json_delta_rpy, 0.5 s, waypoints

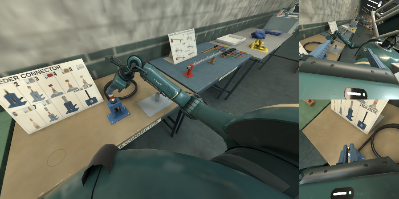R 520 27 211, 25 67 -70, 94 -35 0, 8. L 167 252 498, 45 -89 -7, -89 -45 9, 110. Base. Head -21 47. Camera 103 -28 537, 65 -24 -72, -35 -94 0

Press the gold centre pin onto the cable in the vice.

{"right": {"position": {"x": 1.0, "y": -0.3, "z": -10.8}, "rotation": {"roll": -0.5, "pitch": 0.4, "yaw": -0.1}, "grip": 0.00}, "left": {"position": {"x": 0.9, "y": 0.1, "z": -0.1}}, "head": {"pan": 0.1, "tilt": 0.0}}
